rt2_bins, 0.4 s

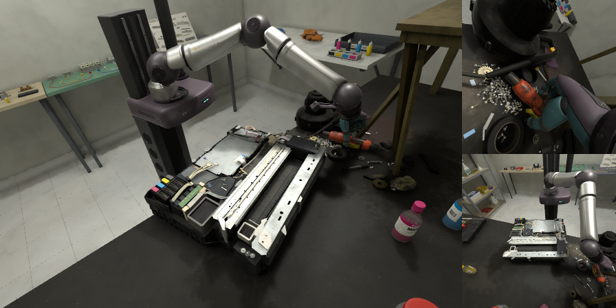R 667 296 38, 21 -1 -98, -15 99 -5, 39, tips 15 9 125, 15 84 125, 7 44 74, -10 40 66, -21 39 59. Base. Camera 804 -498 583, -53 57 -63, 78 61 -11

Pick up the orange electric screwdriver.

0 128 128 125 128 128 128 151 128 128 128 128 128 128 128 128 128 128 128 128 128 128 128 128 128 128
